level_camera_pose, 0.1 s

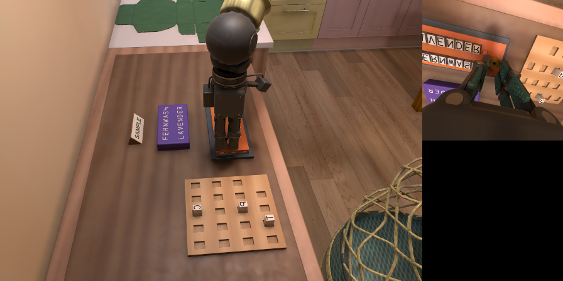R 38 496 518, 0 100 0, 1 0 -100, 22. Camera 555, 1 70 71, 100 -1 0
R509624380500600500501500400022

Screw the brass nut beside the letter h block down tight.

R509624380500600500502500400032
